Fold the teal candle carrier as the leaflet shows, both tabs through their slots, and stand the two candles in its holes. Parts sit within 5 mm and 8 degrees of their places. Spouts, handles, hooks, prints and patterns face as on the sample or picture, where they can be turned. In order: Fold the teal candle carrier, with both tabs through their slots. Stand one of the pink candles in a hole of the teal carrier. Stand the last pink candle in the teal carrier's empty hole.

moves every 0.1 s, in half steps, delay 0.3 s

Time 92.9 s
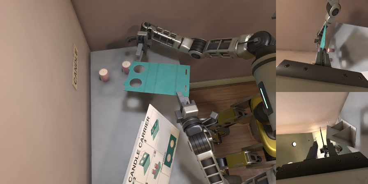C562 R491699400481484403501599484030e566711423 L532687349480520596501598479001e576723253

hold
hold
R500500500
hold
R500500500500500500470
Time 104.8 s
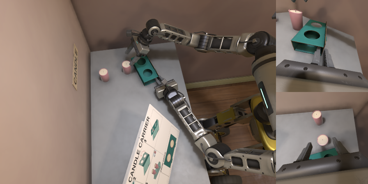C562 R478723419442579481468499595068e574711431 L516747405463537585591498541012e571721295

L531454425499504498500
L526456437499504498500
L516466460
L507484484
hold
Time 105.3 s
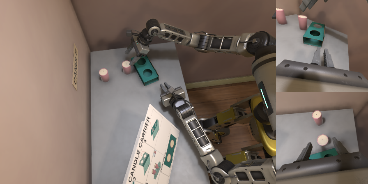C562 R478723419442579481468499595068e574711431 L523737387464538585592498539012e576727279

L500500500500502500500
hold
hold
R496514498
R490530498
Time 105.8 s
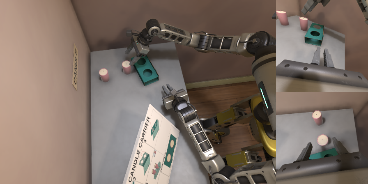C562 R478723419442579481468499595068e574711431 L524734383466538586592498538012e576728274

R482550494
R478560492
R481548493
R489528496
R494510499
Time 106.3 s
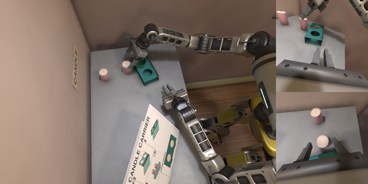C562 R475729419442579481468499595068e574712430 L524734384466538586592498538012e576727273

hold
hold
R502500499500500500460
R500500500500500500460
R500500500500500500460
R500500500500500500460
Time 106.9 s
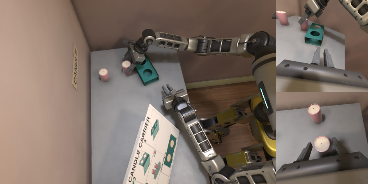C562 R472736418442580481468499595068e573714428 L524734384466538586592498538012e576727273

R500496500500500500490
R503480500500500500490
R504456499500502500490e491492502
R513430497500504500500e492488506
R526414491500508500500e496486511
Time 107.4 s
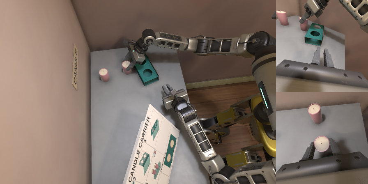C562 R473736418443580481468499595047e573714428 L524734384466538586592498538012e576727274

R547414484500514500500
R566424476500520500500
R584446472500524500500
R591470471499524498500e541508528
R578502474499520498500e546510524
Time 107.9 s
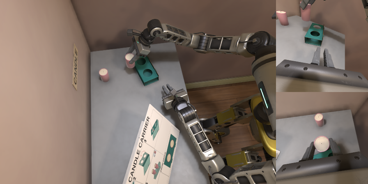C562 R481716415441579486477499597047e573711430 L524734384466538586592498538012e576727274

R556530480499514498500
R532544489499508498500
R516546494500504500500
R506530498
hold
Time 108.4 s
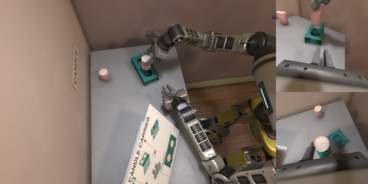C562 R500714409439580497495500600047e583714435 L524734384466538586592498538012e576727273

hold
R500500500
R500502500
R500508500
R500518500
R500536500
R500550500
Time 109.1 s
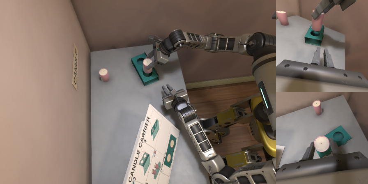C562 R501720408439579498496499600047e588717435 L524734383466538586592498538012e576727273

R500556500
R500552500
R502536499
R502520499
R500510500
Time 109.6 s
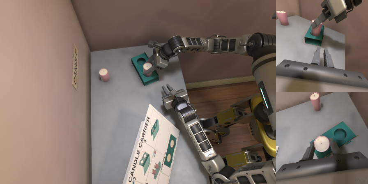C562 R501730408439579498496499600047e593720434 L524734384466538586592498538012e576727273

R500506500500500500515
hold
hold
hold
R503496500
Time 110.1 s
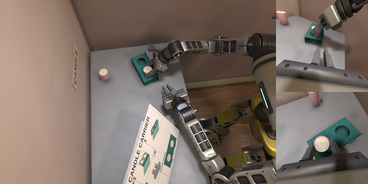C562 R501736408439579498496499600055e596721434 L524734384466538586592498538012e576727273

R508480501
R516462500e497496505
R516456500
R506456501
R476452502498500501500
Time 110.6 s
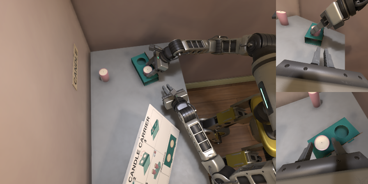C562 R502733408439579498496499600062e596721434 L524734384466538586592498538012e576727273

R443446500498500501507
R419446497500500503500
R405450496499498506500
R397462498499498506500e418470464
R392476499499498506500e423470457
